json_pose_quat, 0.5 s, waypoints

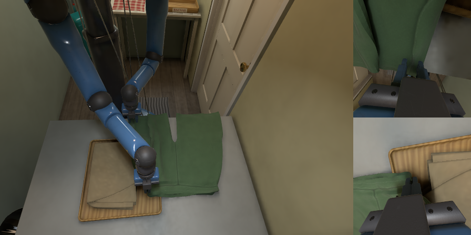R 651 -207 67, 21 -12 -97, -50 -87 0, 5. L 281 -63 15, 0 0 -100, -50 -87 0, 26. Base. Camera 847 -314 937, -40 41 -82, 60 79 10
{"right": {"position": [0.651, -0.207, 0.067], "rotation": [0.032, 0.959, -0.255, 0.119], "gripper": 0.005}, "left": {"position": [0.281, -0.063, 0.015], "rotation": [0.000, -0.967, 0.256, 0.000], "gripper": 0.026}, "base": [0.000, 0.000, 0.000]}

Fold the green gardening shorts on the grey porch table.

{"right": {"rotation": [0.032, 0.959, -0.256, 0.119], "gripper": 0.001}, "left": {"gripper": 0.013}}
